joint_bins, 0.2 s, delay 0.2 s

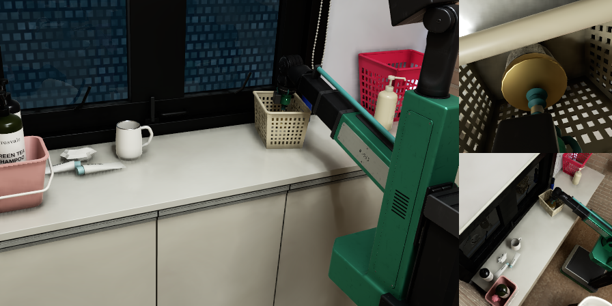R joints -1 105 93 93 0 -98 -71, 717 9 84, 12 0 -99, 94 -31 12, 40. Torso joints 685. Camera -759 999 752, 80 -43 -42, -45 -89 6

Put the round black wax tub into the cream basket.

128 140 129 129 128 126 128 255 128
